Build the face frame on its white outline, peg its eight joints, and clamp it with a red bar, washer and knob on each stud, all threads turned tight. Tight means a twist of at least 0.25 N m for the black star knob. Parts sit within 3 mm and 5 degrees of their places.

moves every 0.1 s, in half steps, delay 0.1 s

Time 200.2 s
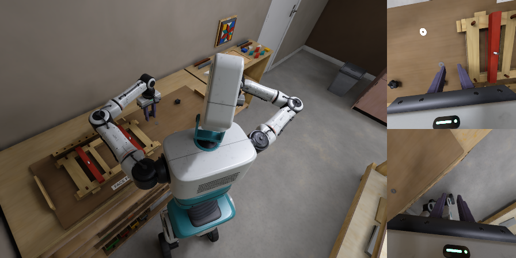C549 R572709455500600500600500493035e641657431 L462721457500600499429499430037e425662395

L519544528
L508544515
L503532505
L500518500
L498508499
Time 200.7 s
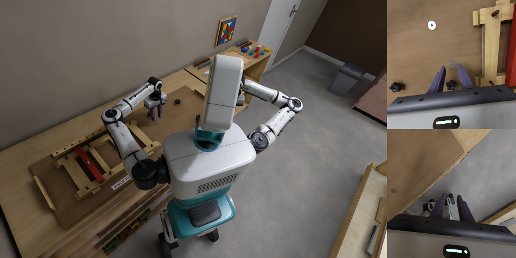C549 R572709455500600500600500493035e641657431 L466731463500600500429500430037e429666398

hold
hold
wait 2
L500508500
L500520500
L498530499
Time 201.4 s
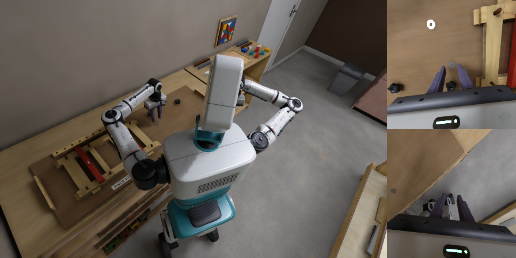C549 R572709455500600500600500493035e641657431 L466732463500600500429500430037e428668397

L498534499
L500530500
L500522500
L500514500
hold
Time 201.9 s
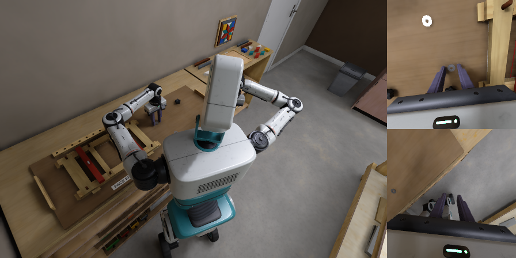C549 R572709455500600500600500493035e641657431 L466740463500600500429500430037e428671397

hold
L500500500500502500463
hold
L500500500500500500500
hold
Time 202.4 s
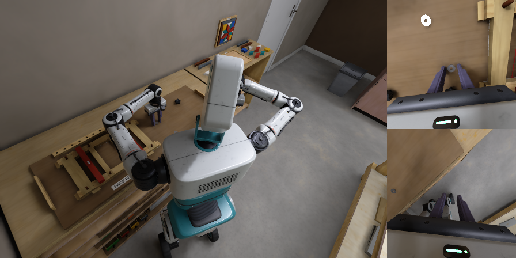C549 R572709455500600500600500493035e641657431 L466740463500600500428500430024e428671397

hold
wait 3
L500490500
L500478500e498480499
L500458500
L500440500
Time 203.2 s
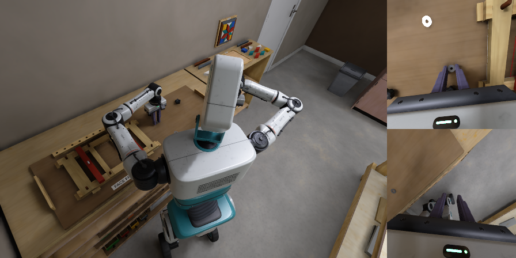C549 R572709455500600500600500493035e641657431 L466738463500600500428500430024e428669397

L496432493
L484434481
L470448465
L457466447
L444484431
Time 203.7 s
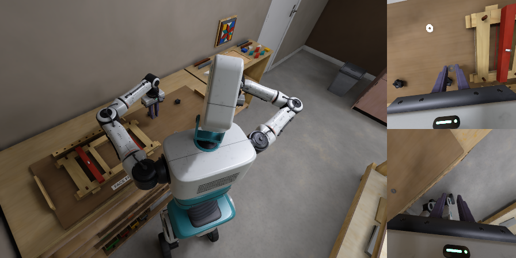C549 R572709455500600500600500493035e641657431 L461721457500600501428500430024e421662391

L436496418e433498428
L433500413e436496418
L432500415
L434504417
L438508423
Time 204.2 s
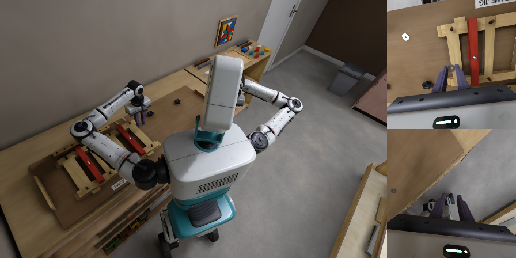C549 R572709455500600500600500493035e641657431 L443719434500600501428501430024e403662367

L451516437
L467520456
L482520476
L492518490
L497510497
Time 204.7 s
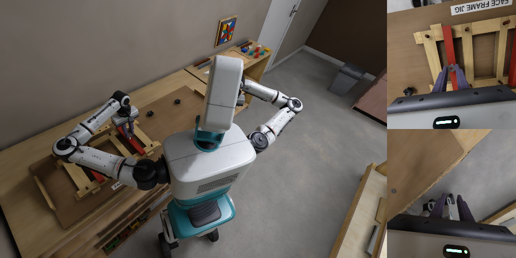C549 R572709455500600500600500493035e641657431 L433724421500600500428500430024e398665355

hold
hold
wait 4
L500502500
L500504500
L500508500
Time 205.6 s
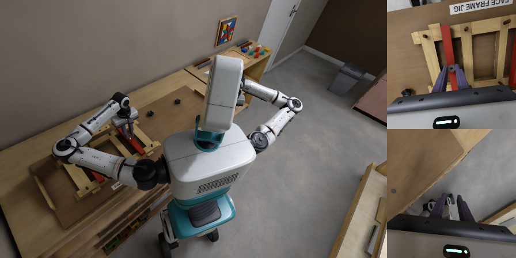C549 R572709455500600500600500493035e641657431 L433725421500600500428500430024e398665355

L500510500
L500512500
L500512500
L500510500
L500510500
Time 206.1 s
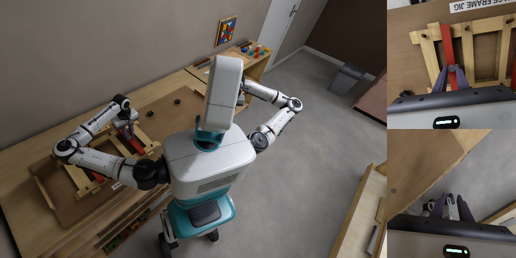C549 R572709455500600500600500493035e641657431 L433728421500600500428500430024e398666355

L500510500
L500510500
L500508500
hold
hold
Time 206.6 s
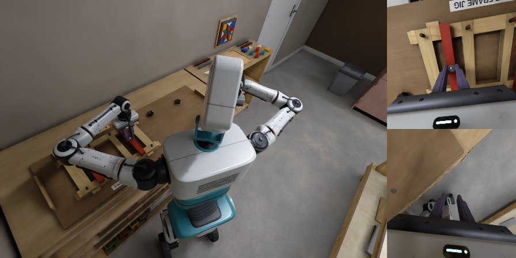C549 R572709455500600500600500493035e641657431 L433730421500600500428500430024e398667355

L500502500500500500510
hold
hold
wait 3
L500498500
L500488500
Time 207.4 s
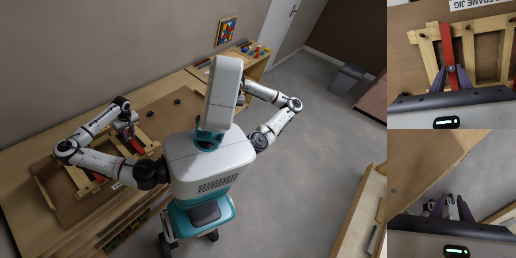C549 R572709455500600500600500493035e641657431 L433730421500600500428500430034e398667355

L501476502
L507460504
L517450507500500500503
L539452515
L563462521
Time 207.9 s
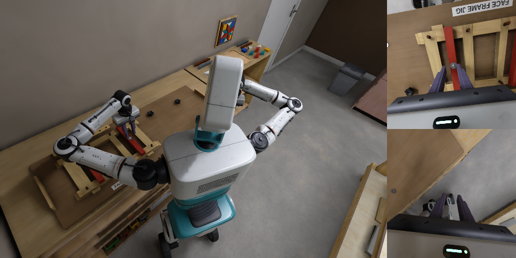C549 R572709455500600500600500493035e641657431 L437720423500600500428500430034e400664359

L585478532e530480571
L601492538
L611498541
L611500541
L611502541
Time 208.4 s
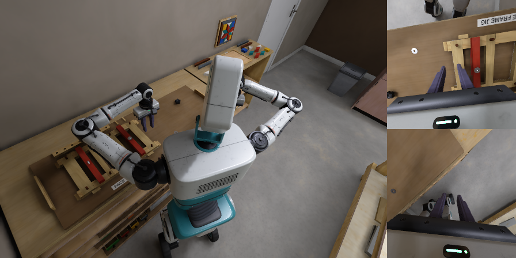C549 R572709455500600500600500493035e641657431 L465717433500600500428500430037e412661382

L611502541e574490578
L607502540e574490568
L602506536e577496561
L583522529e566508547
L560538523e549514532
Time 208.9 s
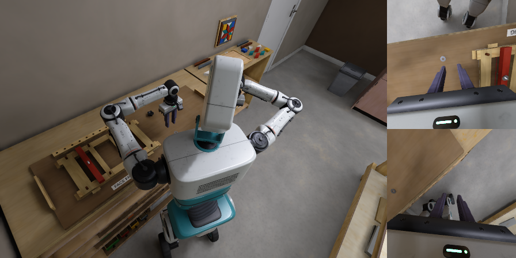C549 R572709455500600500600500493035e641657431 L491718443500600499428499430037e429659398

L534550513
L517552507
L506542502
L502528501
L498514499
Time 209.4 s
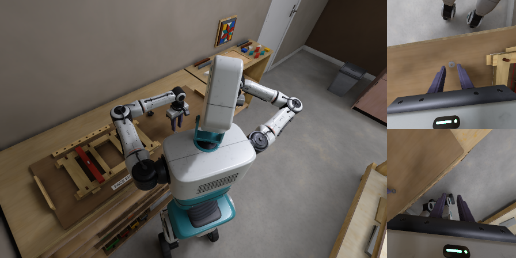C549 R572709455500600500600500493035e641657431 L498731445500600500428500430037e437665403

L498504499
hold
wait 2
L500508500
L499520502
L499530502
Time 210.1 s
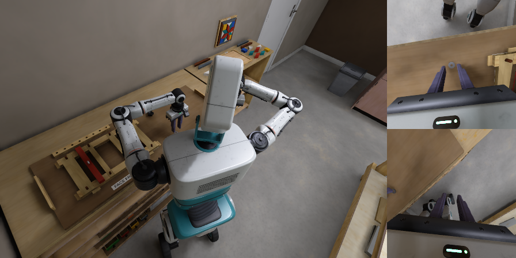C549 R572709455500600500600500493035e641657431 L498733446500600500428500430037e436667402

L500534500
L500530500
L500522500
L500512500
hold
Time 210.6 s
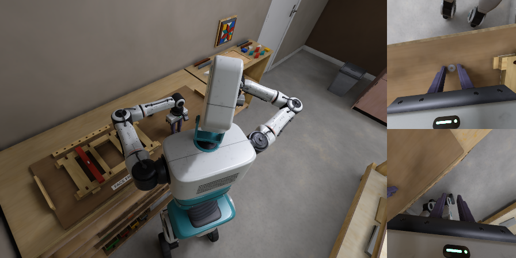C549 R572709455500600500600500493035e641657431 L498740446500600500428500430037e436671402

hold
L500500500500498500463
hold
L500500500500500500500
hold
hold
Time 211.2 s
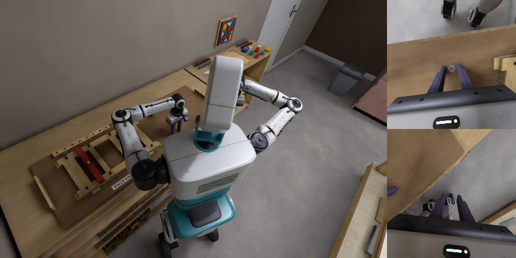C549 R572709455500600500600500493035e641657431 L498740446500600500429500430027e436671402

hold
hold
hold
L500490500
L500474500
L498454499
